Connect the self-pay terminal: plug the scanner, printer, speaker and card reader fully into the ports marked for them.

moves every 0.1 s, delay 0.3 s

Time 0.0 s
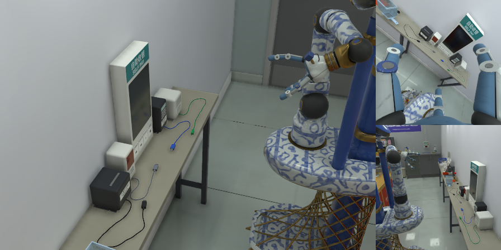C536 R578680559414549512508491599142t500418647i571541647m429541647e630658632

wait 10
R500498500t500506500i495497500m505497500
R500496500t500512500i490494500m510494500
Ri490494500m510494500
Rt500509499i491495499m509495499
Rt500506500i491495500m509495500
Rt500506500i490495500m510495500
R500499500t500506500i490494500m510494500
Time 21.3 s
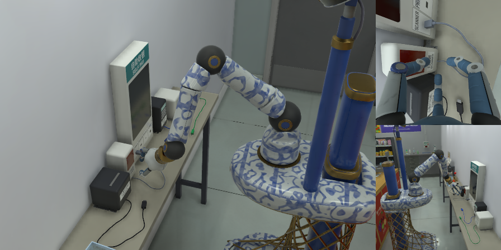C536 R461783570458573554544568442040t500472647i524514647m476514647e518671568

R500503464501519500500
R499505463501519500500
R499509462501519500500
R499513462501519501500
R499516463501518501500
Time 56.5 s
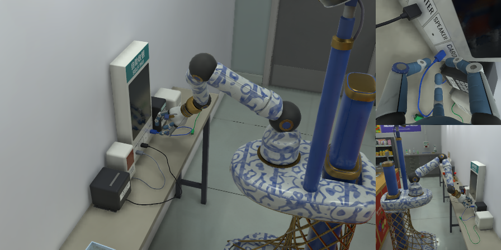C536 R475786642431570515487467593038t500473646i523513646m477514647e515679582

R515498511500480500500e503513529
R514499511500480500500e503514527
R514499512500481500500e504515527
R514500512500481500500e505515526
R514501511500481500500e505517526
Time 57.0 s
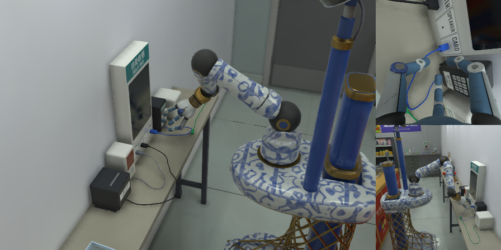C536 R483784647429570491456466583040t500472646i524514646m476514647e517684597

R514502511500480500500
R513502511500480501500
R513502511500481501500
R513502511501481500500
R513502511501481500500
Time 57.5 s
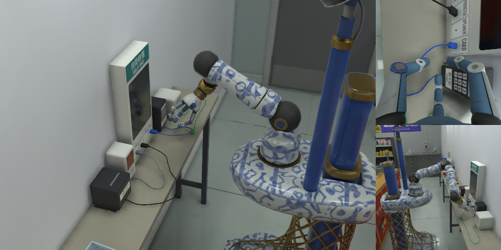C536 R491785653437570467429466562040t500472646i524514646m476514647e520692611

R513502511500481500500
R513502511500481500500
R513503511500481500500
R513505511500481500500
R514508511500481500500e515521520
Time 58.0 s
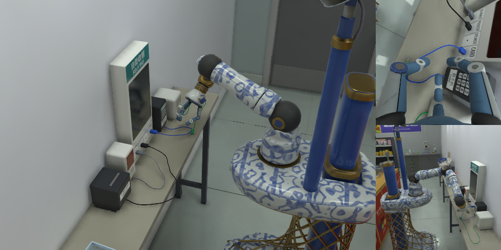C536 R499786658452570447412466534040t500472646i524514646m476514647e525702622

R514511511501481501500e516522520
R514513511501481501500e517525519
R514514510500482500500e517529516
R512512509500485500500
R508508507500489500500
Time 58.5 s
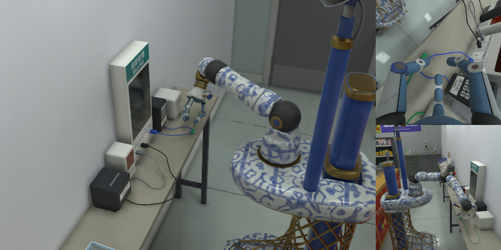C536 R507790664473570434406465500040t500472646i524514646m476514647e533714632

R504504504501494500500
R502502501
R501501500
hold
hold
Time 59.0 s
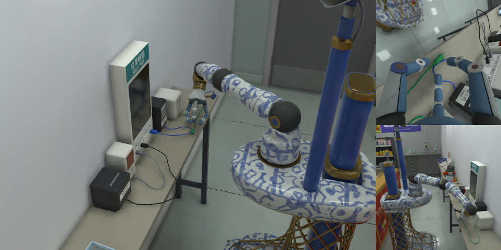C536 R511794667487571431408465481040t500472646i524514646m476514647e538723636

hold
R497500490t500505500i496498500m504497500
R495501481t500509500i492495500
R493501475500499500500t500504500
R494501475t500504500i496498500m504497500
R495503476t500503500i497499500m504498500
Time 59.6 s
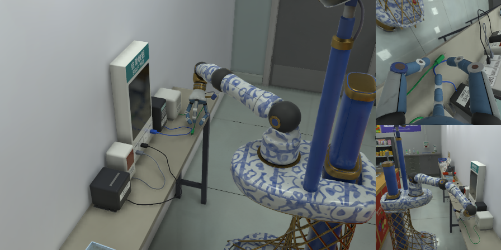C536 R511795665487571431408465481036t500474646i523513646m477513647e534719633

R496505479t500500501i499500500m501500500
R497509486t500504499i494497498m506497498
R498512494t500501500i499500500m502499500
R500510501t500504498i496498498m505497498
R501506506t500500501i502501501m500500501
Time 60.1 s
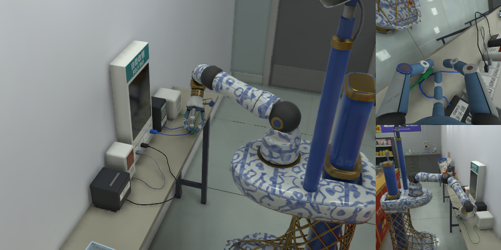C536 R508797653488571430408465481024t500480647i517510646m482510647e525714625

R501502508
R501500509t500499501m498501501
R502500509m498500501
R502501509t500498500
R501501509
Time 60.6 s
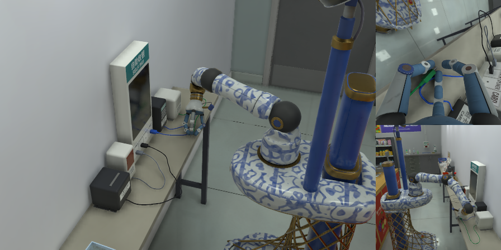C536 R508800654488571430408465480019t500483646i515509646m485509646e528718627

R501500509t500497501
R501500509m498498500
R502501508
R501501505
R500501503t500497501
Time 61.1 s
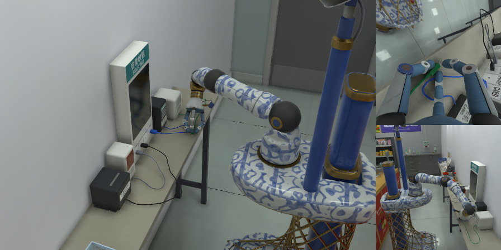C536 R509800659488571430408465480020t500482646i516509646m485510647e531721631

Rm498498500
hold
Rt500497502m498497500
hold
Rt500496502
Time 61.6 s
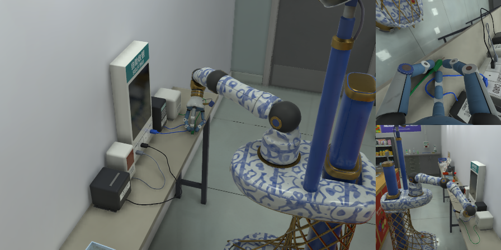C536 R509800661488571430408465480020t500482647i516509646m484509647e533722632

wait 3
R500502499500501500500t500501501i498499500m502497500
Rt500504500i496498500m504497500
Rt500505500m504497500
R499502499t500505500i496498500m505497500
Rt500499500i496498500m500499499
Rt500503498i497498498m505496497
Rt500508496i491495495m511492494
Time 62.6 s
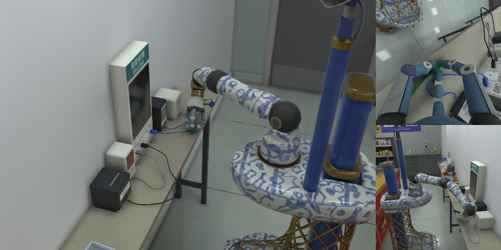C536 R509800661487571430408465481012t500487647i512507646m487509647e533722632

Rt500512495i487492492m516489491
Rt500510496i491495495m513490493
Rt500507497i496497498m510491494
Rt500508496i495497497m511490493
Rt500510495i494496496m513489492
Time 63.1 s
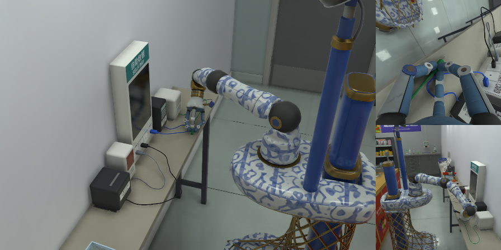C536 R509801661487571430408465481005t500489646i505503643m490509647e533722632

Ri493496496m514488491
R500497500
R500494500
R500491500t500509496i496497498m511490493
R500490500t500507496i499499499m509491494
R500493500t500507497
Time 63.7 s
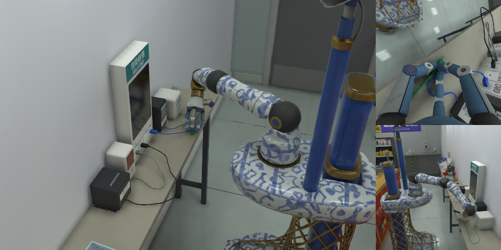C536 R509800661487571430408465481004t500489646i504502642m490509647e532721632

Ri499499500
Rm509492495
hold
Rm508492495
Rt500507497
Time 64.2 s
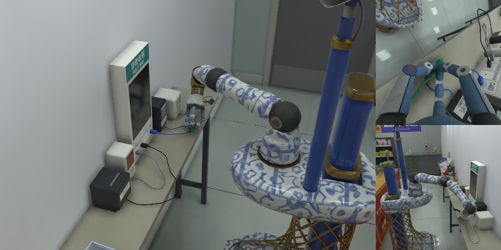C536 R509797661487571430408465481004t500488647i504502642m490509647e532719631

R500499499500501500500t500506497i501500500m507492495
R498495496500505501500
R496490494499510501500
R493488491499515501500t500505497m506493496
R491489489499518500500t500506497i499500500
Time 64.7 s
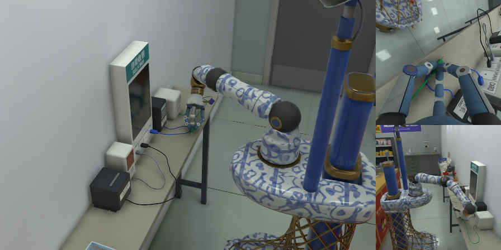C536 R509797660486571431408465483004t500488647i504502643m490509647e531718630

R489492486499518500500
R489496486499518501500t500507497i498499499m507492495
R489498486499518501500m508492495
R488498485499518501500
R488498485499518501500
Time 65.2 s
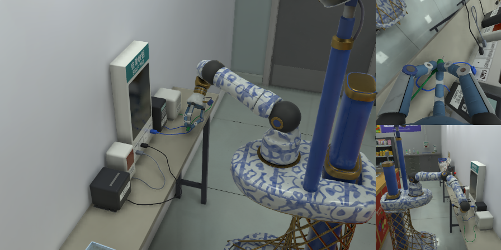C536 R503792655466569436407463510005t500488646i504503643m490509647e526705624

R488498485499518501500
R488498485499518501500
R488498485499518501500
R488499485499518501500
R488499485499518500500t500506497m507493496
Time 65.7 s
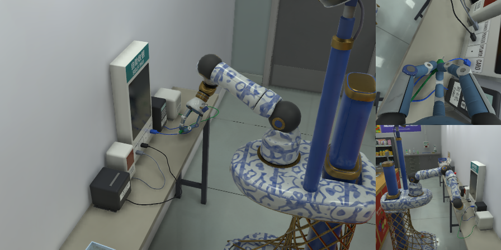C536 R496791647445567450417462541005t500488646i504503643m490509647e523695615

R488498484498518500500e494485480
R488498484499518501500e494485478
R488498484499518501500
R488499484499518501500
R488498485499518501500
